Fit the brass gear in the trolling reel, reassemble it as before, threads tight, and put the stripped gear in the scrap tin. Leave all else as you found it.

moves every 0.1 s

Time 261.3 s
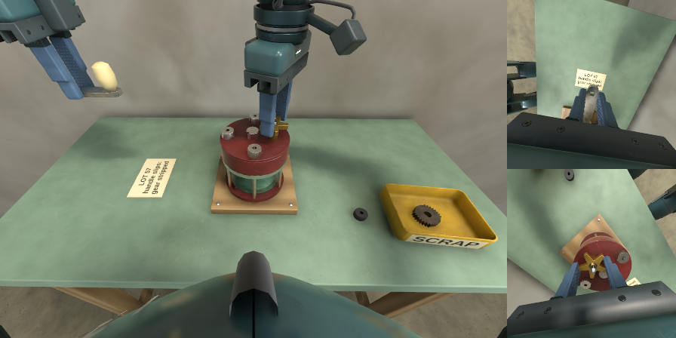C545 R510552320501600499443499418044e580496293 L433540325500600500502500600021e386509272 E500546

R501499500500559500500e496483488
R501499499501559500500
R501499499501559499500
R500499499500558499500
R500499499500558499500e490482486
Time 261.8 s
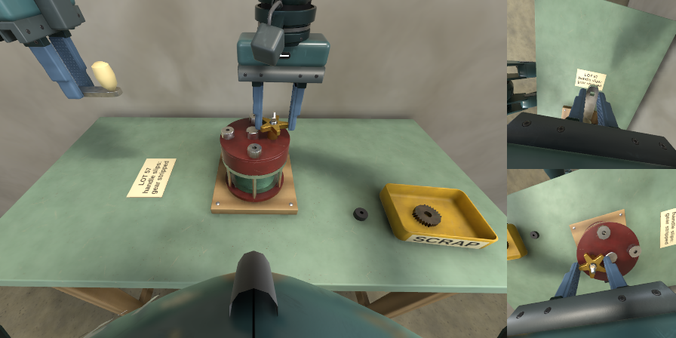C545 R511552320500600499401500515044e577488286 L433540325500600500502500600021e386509272 E500546

R500499499500558499500
R500499499500559499500
R499499500500559499500
R499499500500558499500e482483483
R499499500500558499500
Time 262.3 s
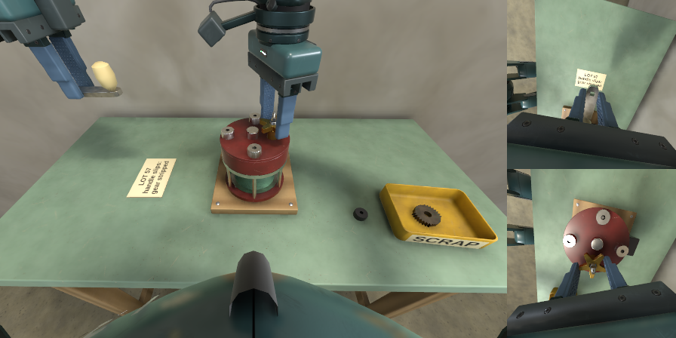C545 R510552319500600499460501592043e570478278 L433540325500600500502500600021e386509272 E500546

R499499500500558499500
R499499501500545499500
R500499501500521500500
R500499501500505500500
hold
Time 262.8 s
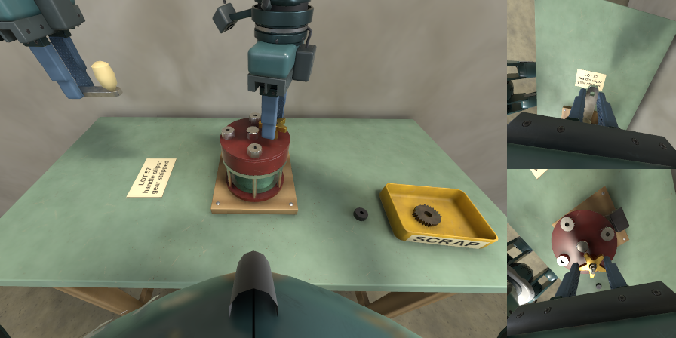C545 R510552319501600499533501594043e564474273 L433540325500600500502500600021e386509272 E500546

hold
R500500500500500500500
hold
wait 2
R500500500500499500516
hold
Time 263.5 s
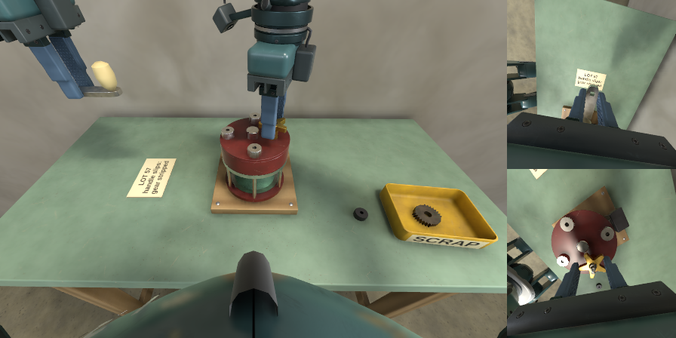C545 R510552319500600499533501594043e564474273 L433540325500600500502500600021e386509272 E500546

hold
hold
hold
hold
R500500500500491500500
